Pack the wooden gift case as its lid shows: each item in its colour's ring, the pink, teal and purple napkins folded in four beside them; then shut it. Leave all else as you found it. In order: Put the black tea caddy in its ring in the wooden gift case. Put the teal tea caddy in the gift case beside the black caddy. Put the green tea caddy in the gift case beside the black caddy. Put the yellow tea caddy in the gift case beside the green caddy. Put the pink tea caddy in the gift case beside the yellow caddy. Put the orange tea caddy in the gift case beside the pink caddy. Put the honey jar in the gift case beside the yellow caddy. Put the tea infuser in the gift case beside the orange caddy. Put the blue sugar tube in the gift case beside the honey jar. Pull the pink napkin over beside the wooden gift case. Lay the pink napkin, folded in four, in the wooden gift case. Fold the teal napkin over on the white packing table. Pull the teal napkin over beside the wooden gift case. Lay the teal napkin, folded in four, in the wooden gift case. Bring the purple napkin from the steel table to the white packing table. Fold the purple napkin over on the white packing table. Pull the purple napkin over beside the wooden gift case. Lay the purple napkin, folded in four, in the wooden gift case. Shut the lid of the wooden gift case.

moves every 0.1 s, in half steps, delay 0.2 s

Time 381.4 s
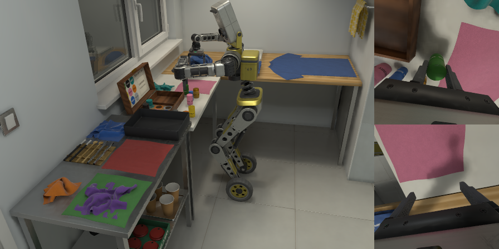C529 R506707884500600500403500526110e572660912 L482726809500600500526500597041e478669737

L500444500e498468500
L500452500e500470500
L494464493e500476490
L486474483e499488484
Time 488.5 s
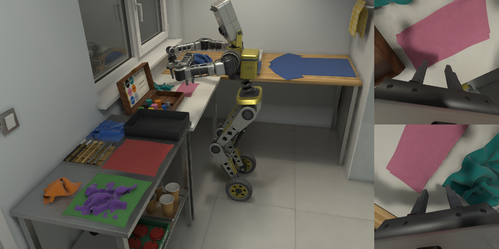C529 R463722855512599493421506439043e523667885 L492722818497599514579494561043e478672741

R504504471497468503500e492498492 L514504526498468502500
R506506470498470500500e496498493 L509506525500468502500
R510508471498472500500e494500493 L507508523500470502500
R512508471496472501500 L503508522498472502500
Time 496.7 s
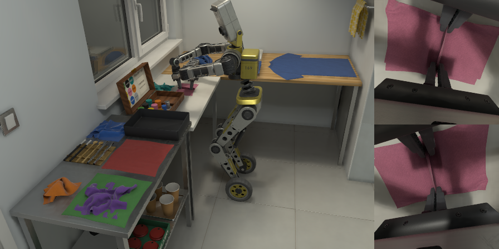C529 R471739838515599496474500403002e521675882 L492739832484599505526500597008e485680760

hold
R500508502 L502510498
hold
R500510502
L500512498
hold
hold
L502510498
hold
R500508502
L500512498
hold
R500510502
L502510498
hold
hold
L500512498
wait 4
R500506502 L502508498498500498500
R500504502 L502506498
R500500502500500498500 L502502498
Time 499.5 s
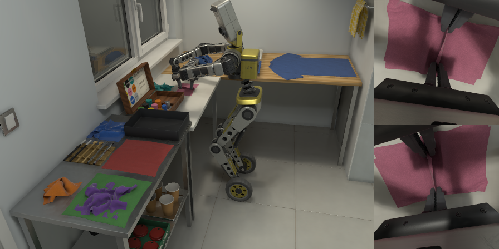C529 R471738838516599496474500403002e521675882 L493738832485599504526500597005e485680760

R500472500 L500472500
R500466500 L500466500
R500462500 L500462500
R500460500500502500500 L500460498498502500500
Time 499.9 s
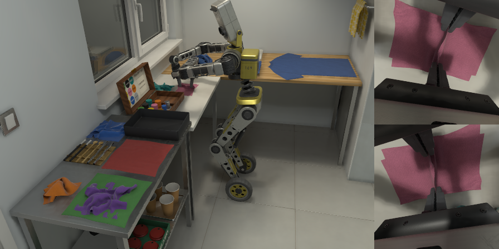C529 R471733838516599496474500403002e521672882 L493733832486599504526500597002e485677760

R498456500 L500456498
R498454500 L500454498
R500456498 L500456500
R500456498500502500500 L498458500500502500500
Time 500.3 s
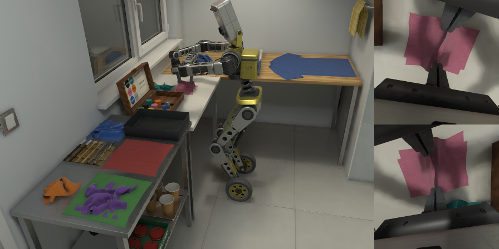C529 R471723838516599496473500404002e521668883 L493723832486599503527501596002e484673760

R500456500 L498458498
R500460500e500474502 L500458498
R498464500500502500500 L500462498500502500500e498476500
R498468500 L500468498e497476497
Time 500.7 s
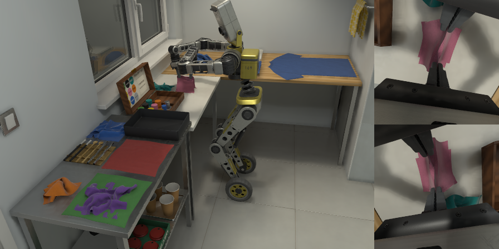C529 R471713838515599496472500404002e521663883 L492714832486599504528500596002e483668760

R500472498500502500500 L498472498500502500500
R497476497500504500500 L497476495500504500500
R495476497498506500500 L494478491500506500500
R494478493498510500500 L491480486498510500500
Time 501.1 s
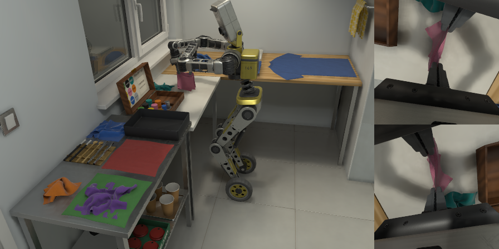C529 R471706838515599495470500404002e520660883 L492707831486599504530500595002e483664760

R492480490498514500500e497496495 L488480482496514501500e494474481
R487480488498518500500e492492490 L482480475496516501500e493464475
R485480487496520501500e492490490 L480480472496520501500e491470469
R484480483495522503500e497490495 L476480466496522501500
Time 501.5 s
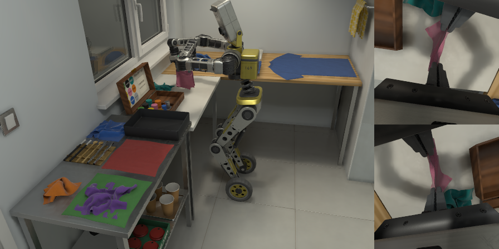C529 R469702836514599492462498407002e519658881 L490702828485599504538502593002e481659755

R484482481495526503500 L474480465497524503500
R481484478497528503500 L471482461495528503500
R478484476497528503500 L469484460495528503500
R480484476495528505500 L466484458495528503500
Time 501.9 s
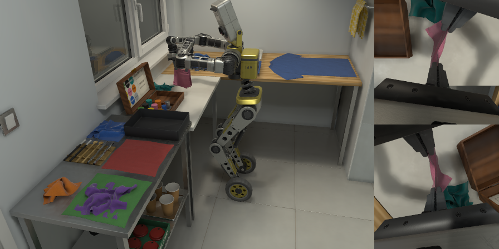C529 R466697832511598487446495416002e518656879 L484697820484599504554505584002e479655747

R480484476495530505500 L466486458495530503500
R480486476495530505500 L464488459495530505500
R478490474495530505500 L462488459495530505500
R478492474495528505500 L462490459495528505500
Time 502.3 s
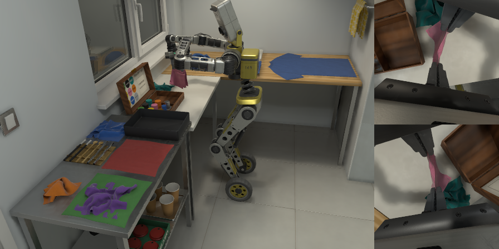C529 R461694827504598481429490431002e517655877 L477694811483598504571510570002e478654737

R480492474497528505500 L463492461495528505500
R480494476497526507500 L463496463497526505500
R480496476497524507500 L464498465497524505500
R478500476497524505500 L464500465497524505500
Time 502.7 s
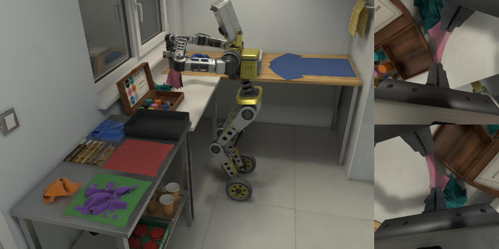C529 R457692821496598478416485448002e515655874 L468692802480598505584515552002e478654728

R476502475497524507500e490492482 L462502465497524505500
R474504473497526507500e489492480 L455504465497524507500
R471504471497526507500e491496479 L451504464497526507500
R468506468500526508500 L449506462497528507500
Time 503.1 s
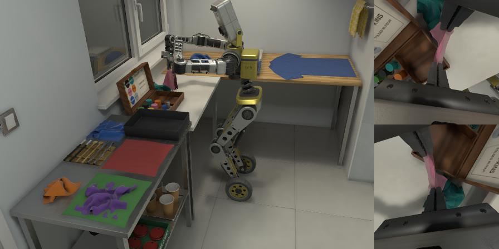C529 R452692815488597478409480465002e514654870 L460692794477597507592519535002e478656719

R468508466500528508500 L446508460498528509500
R466508466498528509500 L444508461498528509500
R464508467498528509500 L445508463500528508500
R464510467500528508500 L445510463500526508500
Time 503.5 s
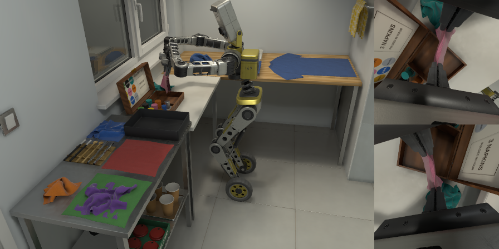C529 R445693808478595480404475485002e511654864 L448694786473596511596525515002e480658711

R466510464502526508500 L445510463500526508500
R467508468502524508500 L448510466500526508500
R467508470500524508500 L450508470499524506500
R472508473501522506500 L455508473499520506500
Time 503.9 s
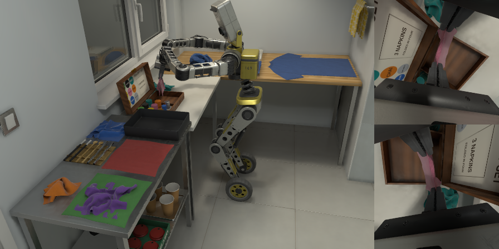C529 R437695800469594486405469505002e508654853 L436696778471594517595531495002e482661704

R474508475501518506500 L460508476501518506500
R477504478501514506500 L465506479501516506500
R482504483501512504500 L472504484501512504500
R488504490500510502500 L481504490501508504500
